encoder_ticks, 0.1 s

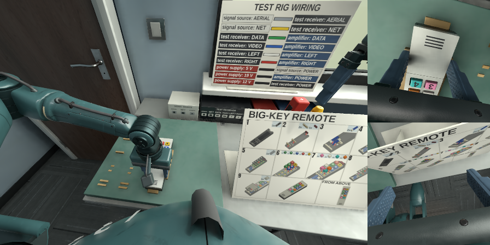R joints 125 63 -93 106 -65 112 -133, 379 -307 346, 1 1 -100, 0 -100 -1, 110. L joints 94 40 -110 130 81 -76 -90, 316 129 57, 0 2 -100, 1 100 2, 57. Torso joints 324. Base. Camera 111 10 497, 72 9 -68, 12 -99 0
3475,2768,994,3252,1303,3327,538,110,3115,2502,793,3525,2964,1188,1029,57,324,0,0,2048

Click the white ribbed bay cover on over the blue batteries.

3475,2768,994,3252,1303,3326,538,110,3114,2502,793,3520,2969,1189,1023,72,324,0,0,2048
